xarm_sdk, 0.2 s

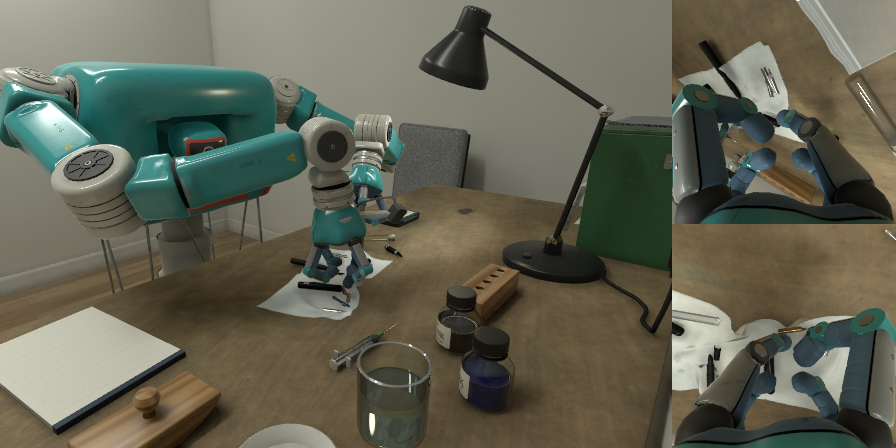R 547 -38 29, 7 13 -99, -28 -95 -14, 6, tips 0 0 123, 19 0 91, 0 19 91, -19 0 91. L 429 129 45, 19 -51 -84, -63 59 -50, 6, tips 0 0 124, 20 0 91, 0 -19 91, -19 0 91. Camera 930 -500 315, -63 72 -31, 75 66 -1
right.set_servo_cartesian([546.9, -38.1, 29.3, -171.8, -1.9, -16.6])
right.set_gripper_position(38)
right.move_thumb(0.0, 0.2, 123.0)
right.move_index(19.4, 0.0, 90.7)
right.move_middle(0.0, 19.2, 91.1)
right.move_ring(-19.2, 0.0, 90.6)
left.set_servo_cartesian([429.5, 129.0, 45.1, -149.2, -12.1, -140.6])
left.set_gripper_position(40)
left.move_thumb(0.0, 0.1, 123.5)
left.move_index(19.5, 0.0, 90.8)
left.move_middle(0.0, -19.3, 91.0)
left.move_ring(-19.5, 0.0, 90.9)

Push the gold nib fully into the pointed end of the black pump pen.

right.set_servo_cartesian([549.0, -38.5, 23.8, -171.8, -2.0, -16.5])
right.set_gripper_position(39)
right.move_index(19.5, 0.0, 90.6)
right.move_middle(0.0, 18.9, 91.7)
right.move_ring(-19.6, 0.0, 90.4)
left.set_servo_cartesian([429.4, 129.0, 45.2, -149.2, -12.1, -140.6])
left.set_gripper_position(41)
left.move_thumb(0.0, 0.0, 123.7)
left.move_index(19.9, 0.0, 90.8)
left.move_middle(0.0, -19.8, 91.4)
left.move_ring(-19.9, 0.0, 90.8)
